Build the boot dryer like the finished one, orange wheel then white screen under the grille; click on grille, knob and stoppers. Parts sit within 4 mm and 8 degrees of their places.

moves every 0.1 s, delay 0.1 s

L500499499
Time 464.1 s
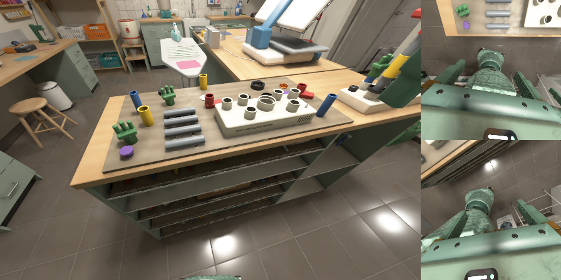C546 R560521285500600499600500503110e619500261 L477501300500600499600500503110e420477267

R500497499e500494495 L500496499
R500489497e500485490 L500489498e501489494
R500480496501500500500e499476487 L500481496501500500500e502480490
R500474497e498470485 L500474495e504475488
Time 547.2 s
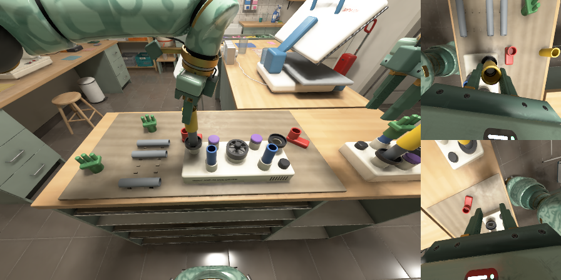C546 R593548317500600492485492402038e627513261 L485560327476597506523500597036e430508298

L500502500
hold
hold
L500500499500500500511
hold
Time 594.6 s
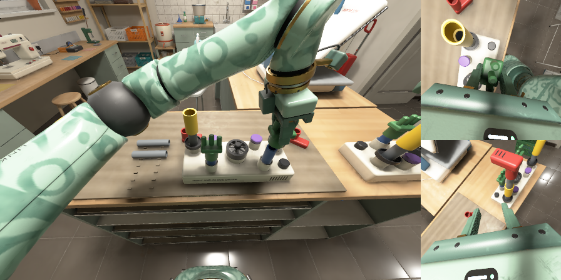C546 R601532310548571551573499432047e632517246 L540560311526597500503500400036e460536303

hold
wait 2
L499504501
L499509502
L500511501
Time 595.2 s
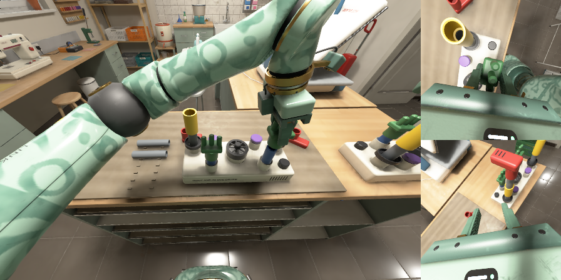C546 R601532310548571551573499432047e632517246 L540562312526597500503500400036e459537303

L500510500
L500510499
L500511499
L500513499
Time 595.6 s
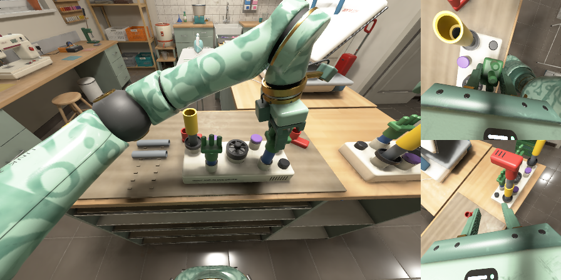C546 R601532310548571551573499432047e632517246 L540567312526597500503500400036e459541303

L500514499
L499514499
L499512499
hold
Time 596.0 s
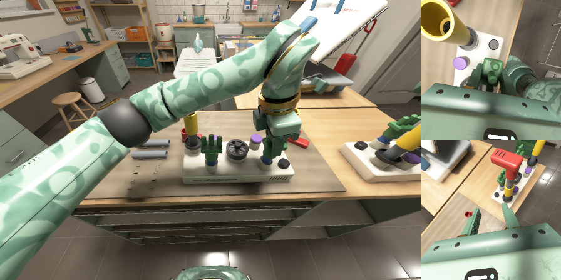C546 R601532310548571551573499432047e632517246 L540572311526597500503500400036e458545303

L500502500
hold
hold
L500501499500500501510
hold
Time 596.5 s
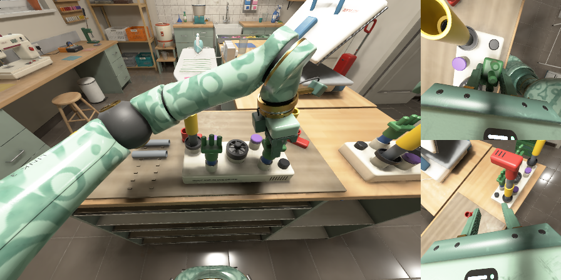C546 R601532310548571551573499432047e632517246 L540573312526597501503500400036e458545303

hold
hold
L499499500
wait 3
L500497499
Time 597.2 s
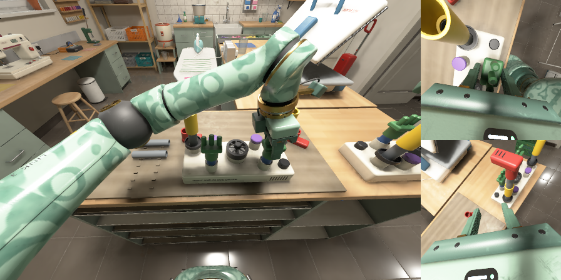C546 R601532310548571551573499432047e632517246 L540573312525597500503500400046e458545303

L497489499
L495480499
L493470500502503500500
L490463502503507500496
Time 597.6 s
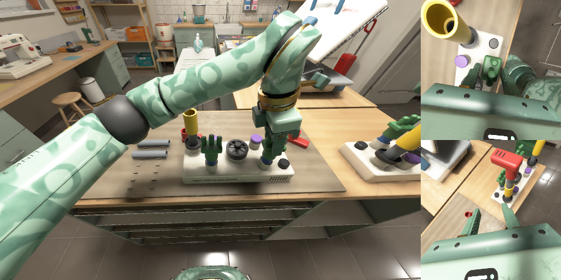C546 R601532310548571551573499432047e632517246 L538566311525597501502501400046e457540304

L481456506507515500500
L470455510510522500500
L455460515513529501500
L445470518515534501500
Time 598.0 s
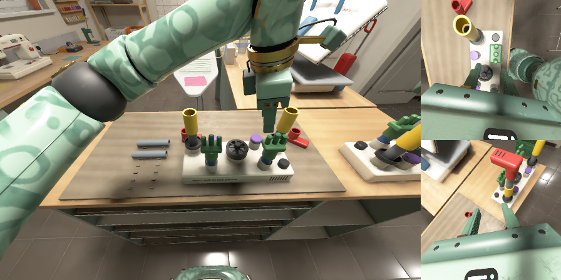C546 R601532310548571551573499432047e632517246 L529550315526596506478512403042e451529304

L439480521517538501500
L436486522518541501500e436498495
L436491522519543501500
L436496521520544502500
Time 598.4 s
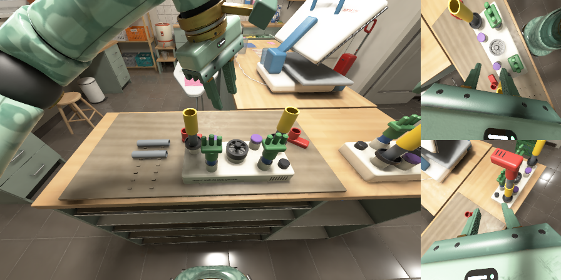C546 R601532310548571551573499432047e632517246 L501541324533593515427535441042e420524302

L436500521521545502500
L437503520521545501500
L439509519521546501500
L440515519521546502500
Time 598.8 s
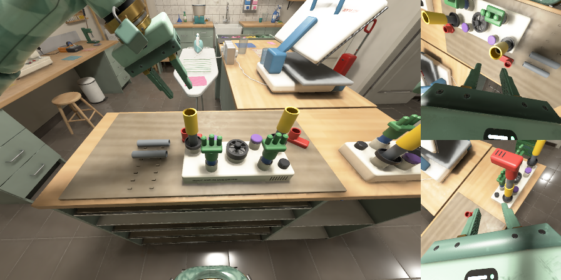C546 R601532310548571551573499432047e632517246 L475543333543588519410542509042e395529292

L442525518520545502500
L447533516520544501500
L453543513520543501500
L461551510519542501500
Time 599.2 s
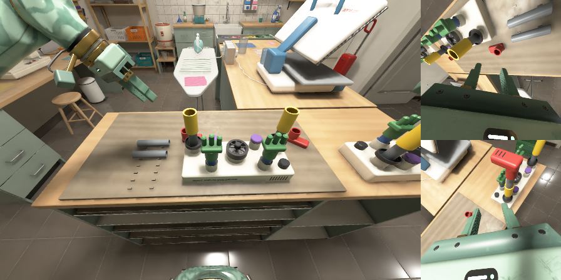C546 R601532310548571551573499432047e632517246 L452556340553584514436529571042e381539281

L471558507518539501500
L479561505516536501500
L487557502514530501500
L492550501511523501500
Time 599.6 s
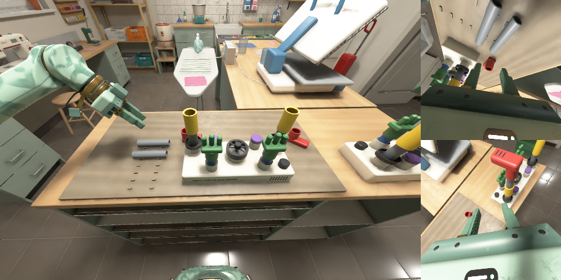C546 R601532310548571551573499432047e632517246 L443580342557582505480508598042e378549277

L496537500508516501500
L499527499505511500500
L500514499503506500500
hold
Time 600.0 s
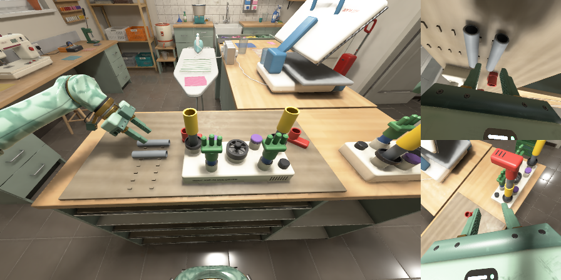C546 R601532310548571551573499432047e632517246 L442593343558582502497500600042e378553276

L500499500
hold
L500500500
L500505502
L500511504500499501500
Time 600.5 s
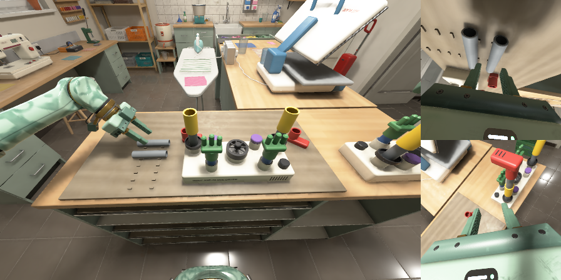C546 R601532310548571551573499432047e632517246 L442593343558582502497500600042e379554277

L500517503
L500519501
L500516500
L500511500
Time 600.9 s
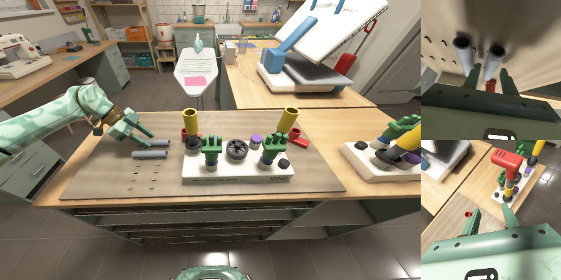C546 R601532310548571551573499432047e632517246 L442600344557582502497500600042e380556277

hold
hold
hold
L500500500500500500480
hold
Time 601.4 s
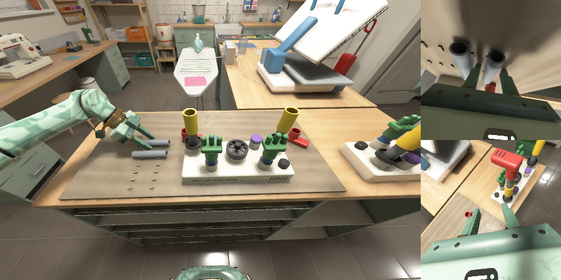C546 R601532310548571551573499432047e632517246 L442602344557582502497500600042e380557277

hold
L500499499
hold
L500499499500500500494
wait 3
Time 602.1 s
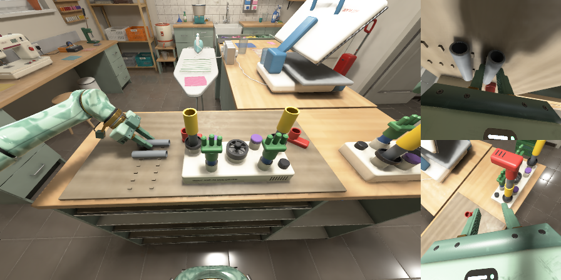C546 R601532310548571551573499432047e632517246 L442602344557582502497500600027e380557277

L500490500
L500480500499499500500
L500469500497497500500
L501461499494494500500
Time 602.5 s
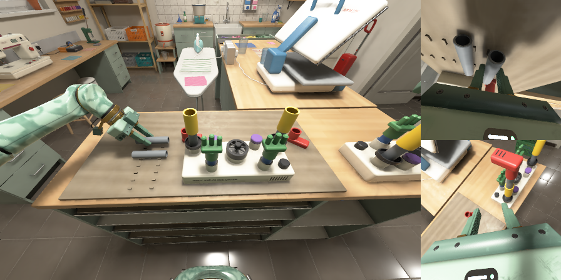C546 R601532310548571551573499432047e632517246 L442595344557582502495502600027e379554278

L503452499489489501500
L505445498484484502500
L509439498480480502500
L514438497478477502500
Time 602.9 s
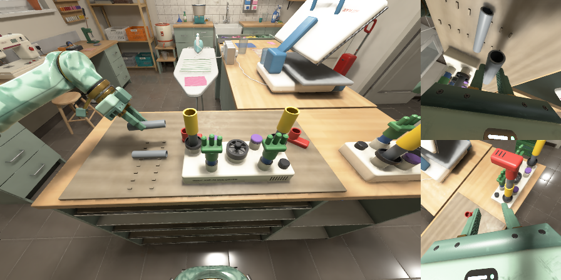C546 R601532310549571551573499432047e632517246 L444573343555583496474522594027e382544282

L521439496476475502500
L527441495474474502500
L535445494473473502500
L542450493472472503500
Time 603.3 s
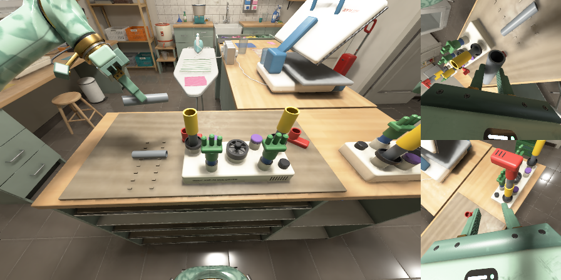C546 R601532310549571551573499432047e632517246 L454548341556581485443551564027e392531290

L549458492471471503500
L555465492471469502500
L559474492470469502500
L562480491470469502500
